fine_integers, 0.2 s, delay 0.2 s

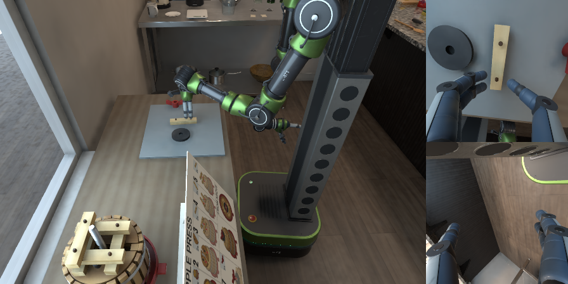R -72 -236 588, -75 -13 -64, 65 -7 -75, 126, tips 0 -75 146, 12 74 147, -12 74 147. L 508 -45 850, 0 1 -100, 18 -98 -1, 34, tips 0 26 145, 12 -25 146, -12 -25 147. Base. Camera 311 998 1604, 6 -74 -67, -100 -7 0
-7245,-23590,58771,-17591,-17476,9490,12610,0,-7488,14558,1152,7372,14670,-1152,7371,14670,50773,-4487,84954,-31182,-2805,57,3362,0,2590,14541,1151,-2508,14635,-1152,-2456,14662,0,0,0

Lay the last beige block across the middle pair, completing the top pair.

-7252,-23574,58781,-17589,-17472,9496,12610,0,-7483,14560,1152,7360,14675,-1151,7360,14675,50776,-4524,84771,-31260,-2708,30,3349,0,2547,14545,1152,-2486,14628,-1151,-2451,14656,-8,14,2
